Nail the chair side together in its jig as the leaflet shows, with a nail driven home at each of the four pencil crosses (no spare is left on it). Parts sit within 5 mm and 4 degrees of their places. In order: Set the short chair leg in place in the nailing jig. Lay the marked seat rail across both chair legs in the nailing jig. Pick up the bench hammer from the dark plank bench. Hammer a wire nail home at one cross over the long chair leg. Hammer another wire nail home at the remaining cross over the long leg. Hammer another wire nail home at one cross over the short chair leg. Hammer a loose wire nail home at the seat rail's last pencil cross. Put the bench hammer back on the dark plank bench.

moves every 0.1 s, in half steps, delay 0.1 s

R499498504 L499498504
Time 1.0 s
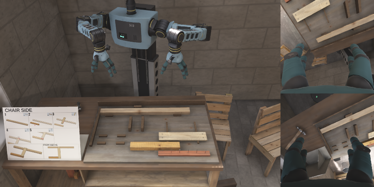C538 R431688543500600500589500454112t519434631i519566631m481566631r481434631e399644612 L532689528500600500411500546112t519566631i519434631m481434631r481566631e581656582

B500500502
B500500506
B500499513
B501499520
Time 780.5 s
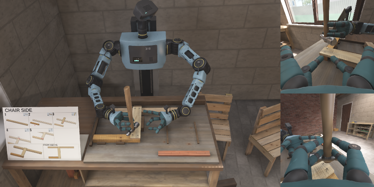C538 R468745479581500442442501419016t518484630i519517630m481517630r481483630e406739586 L493747489406506465465500594112t519591616i519409617m481483632r481517631e579704564

R499456504498500496500e491492498
R505604504507500511500e534518497
R502550504503500505500e516512500
R496388507492500488500e475476495
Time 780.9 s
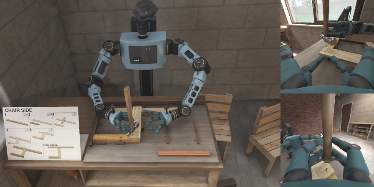C538 R468742480581499442442501419016t518485630i519517630m481517630r481483630e405739586 L493747489406506465465500594112t519591616i519409617m481483632r481517631e579704564

R499456504498500496500e489490498
R506604502508500509500e534518497
R502550504503500505500e517512499
R496390507491500489500e478478495
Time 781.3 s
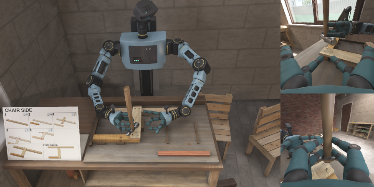C538 R468742480581499442442502419016t518485630i519517630m481517630r481483630e405739586 L493747489406506465465500594112t519591616i519409617m481483632r481517631e579704564

R499456504497500497500e489492498
R506604502508500509500e535518496
R502548504505500504500e517512499
R498388509492498488500e478476495
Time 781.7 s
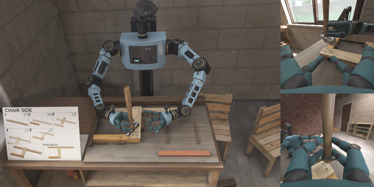C538 R468745479581500441441502419016t518484630i519517630m481517630r481483630e406740586 L493747489406506465465500594112t519591616i519409617m481483632r481517631e579704564

R500456506497500497500e489492498
R506604502507500511500e532518496
R502550504505500504500e517512499
R496388507492500488500e478476495
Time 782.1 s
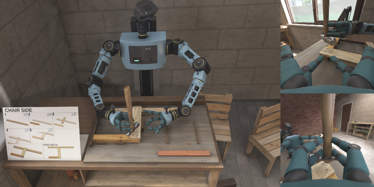C538 R468742480581499441441501419016t518485630i519517630m481517630r481483630e405739586 L493747489406506465465500594112t519591616i519409617m481483632r481517631e579704564

R499456504498500496500e491492498
R505604504507500511500e534520495
R502548504502500504500e517512499
R496388507492500488500e478476495
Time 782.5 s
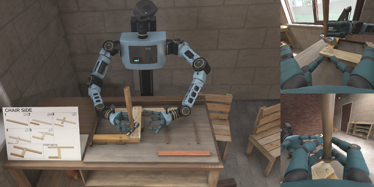C538 R468742480581499441441501419016t518485630i519517630m481517630r481483630e405739586 L493747489406506465465500594112t519591616i519409617m481483632r481517631e579704564

R499456504498500496500e490490497
R506604502508498509500e534518495
R502548504503500505500e516514500
R496390507492500491500e477476493
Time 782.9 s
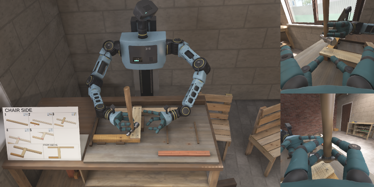C538 R468742480581499442442502419016t518485630i519517630m481517630r481483630e405739586 L493747489406506465465500594112t519591616i519409617m481483632r481517631e579704564

R499456504497500497500e489490498
R506604502508500509500e535518496
R502548504503500503500e517512499
R496388507492500488500e478476495
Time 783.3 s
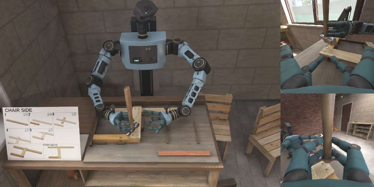C538 R468742480581499442442501419016t518485630i519517630m481517630r481483630e405739586 L493747489406506465465500594112t519591616i519409617m481483632r481517631e579704564

R499456504497500497500e489490498
R506604502507500511500e535518496
R502550504505500504500e517512499
R496378507492498488500e475474495
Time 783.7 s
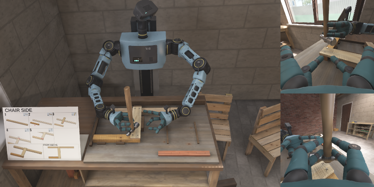C538 R468745479581500441441501419016t518484630i519517630m481517630r481483630e406740586 L493747489406506465465500594112t519591616i519409617m481483632r481517631e579704564

R497384510494498492500e469474497
R502500510502500504500e496496499
R506586508508500509500e519520503
R505584504e524522502
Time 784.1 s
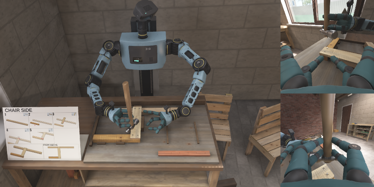C538 R468735480581498442442501419016t518484630i519517630m481517630r481483630e403738587 L493747489406506465465500594112t519591616i519409617m481483632r481517631e579704564

R500550503
R499528504
hold
hold
